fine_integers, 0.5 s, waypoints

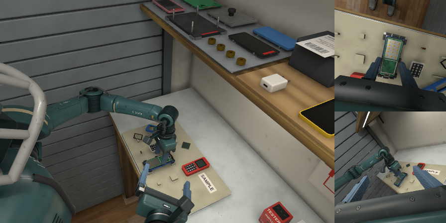R 401 2 278, 46 87 -19, 78 -49 -39, 110. L 477 242 56, -14 -1 -99, -8 100 0, 46. Base. Camera 252 -339 832, 30 70 -65, 93 -37 2
40080,195,27795,-18110,-6366,-11628,11000,47692,24190,5551,1196,-30017,135,4618,0,0,0

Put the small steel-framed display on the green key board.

40083,195,27797,-18110,-6366,-11629,11000,49147,24268,5845,9502,-28120,892,4318,-10,8,0
